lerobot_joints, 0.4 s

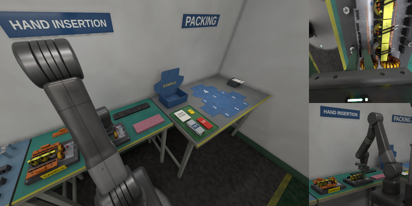R joints -6 34 113 0 33 -83, 419 -27 60, 0 0 -100, 100 -1 0, 14. Torso joints 447. Base. Camera -95 -45 701, 67 -41 -62, -52 -85 0
{"j1.pos": -6.2, "j2.pos": 33.9, "j3.pos": 113.0, "j4.pos": -0.2, "j5.pos": 33.1, "j6.pos": -82.9, "grip.pos": 12, "t1.pos": 447.1, "forward.pos": 0.0, "left.pos": 0.0, "turn_left.pos": 0.0}

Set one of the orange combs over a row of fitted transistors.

{"j1.pos": -6.3, "j2.pos": 31.8, "j3.pos": 112.7, "j4.pos": -0.2, "j5.pos": 35.5, "j6.pos": -82.7, "grip.pos": 9, "t1.pos": 447.2, "forward.pos": -0.2, "left.pos": -0.2, "turn_left.pos": 0.0}
